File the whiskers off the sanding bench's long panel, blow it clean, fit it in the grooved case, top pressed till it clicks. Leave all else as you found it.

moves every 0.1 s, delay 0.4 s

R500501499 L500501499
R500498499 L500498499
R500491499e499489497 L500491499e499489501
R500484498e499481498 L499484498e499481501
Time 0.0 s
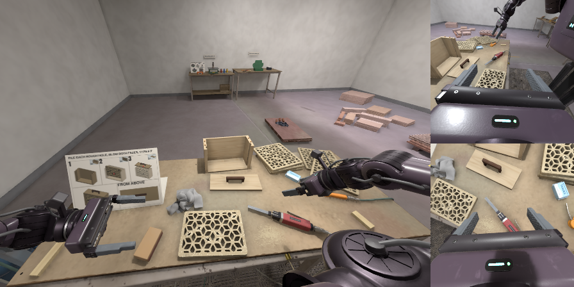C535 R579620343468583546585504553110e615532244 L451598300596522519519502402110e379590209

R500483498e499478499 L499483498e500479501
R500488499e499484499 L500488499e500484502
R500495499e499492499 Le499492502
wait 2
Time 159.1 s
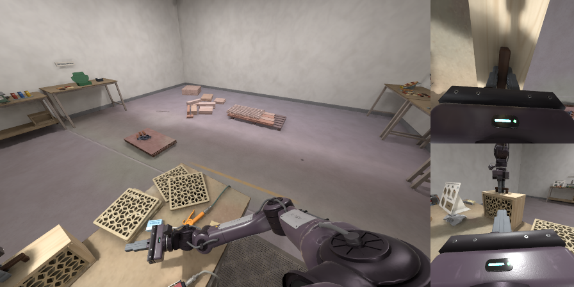C535 R420653302402495483484491598000e554616310 L331656285500600501415500552018e379563233

hold
L502495498
hold
hold
hold
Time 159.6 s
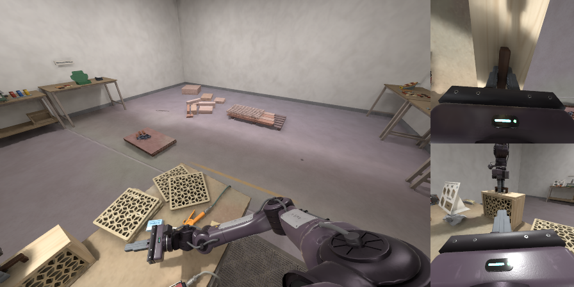C535 R421652302402496483484491598000e556615309 L332656284500600500415500552018e380563231

R502501500500500501540 L503496500
R502501500500500501540 L503497500500500500532
R502500499500500500540 L503498499
R502500499500500500540
R501501500500500500540
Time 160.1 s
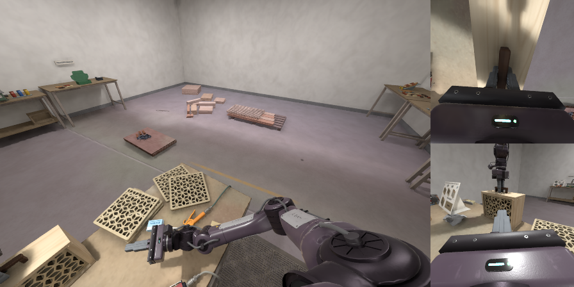C535 R422653302402495483484491598000e556615309 L332656284500600500415500552018e381563231

R500502500500500500528 L502501498
R500501500
L502500498
L503492498
L504482497500500501500
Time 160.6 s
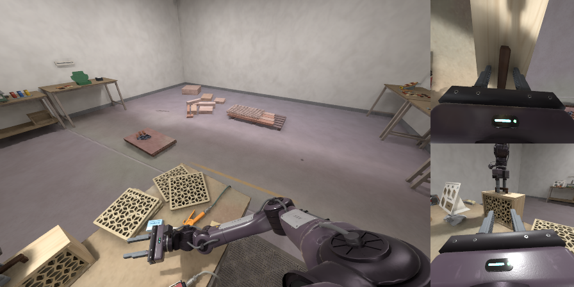C535 R421653302402495483484491598050e555615309 L331655284500600500415500552050e380563232

L507473496501500502500
L509468494502500503500
L514472490504500506500
L518479487507500510500
L520483486508500512500
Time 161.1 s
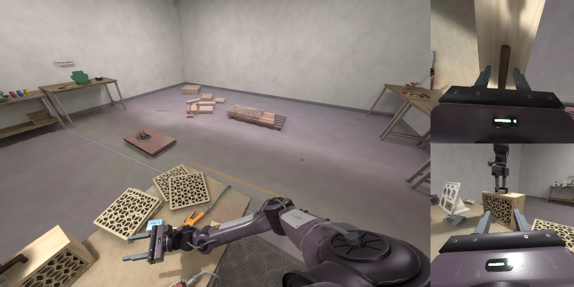C535 R421652302402495483484491598050e555615309 L333648283499600501415499552050e378558227

L521486488508500513500
L521488489508500512500
L519489490507500511500
L515491492506500509500
L511494494504500506500
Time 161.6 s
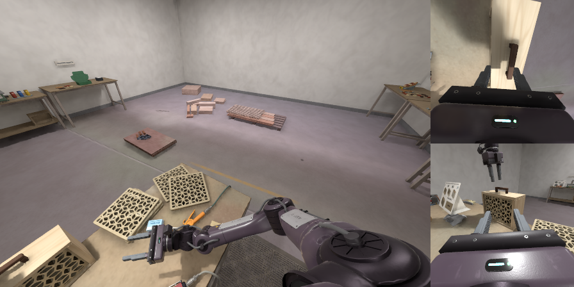C535 R421652302402495483483491598050e555615310 L341636278480597513417476550050e375554199

L506497497502501503500
hold
hold
hold
hold
